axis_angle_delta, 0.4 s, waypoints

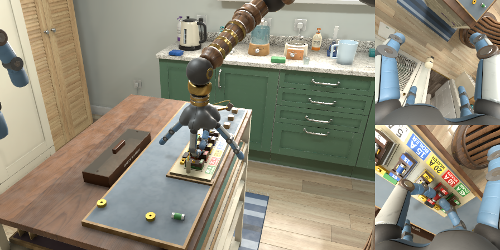R 524 -130 62, -1 0 -100, -14 99 0, 19, tips 0 -19 163, 138 0 164, 0 19 162, -140 0 163. L 522 553 510, 0 0 -100, 0 -100 0, 195, tips 0 110 179, 110 0 179, 0 -110 179, -110 0 179. Base. Camera 92 719 664, 44 -77 -46, -87 -48 -2

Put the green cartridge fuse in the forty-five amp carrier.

right position: 0.0 0.0 5.8; rotation: 0.08 -0.98 -0.19 0.2; gripper: 1.8; thumb: 0.0 0.0 0.0; index: 0.8 0.0 -0.7; middle: 0.0 -0.1 0.0; ring: -0.6 0.0 -0.5
left position: 0.0 0.0 0.0; rotation: 1.00 0.09 0.00 0.1
base: 0.0 0.0 0.0
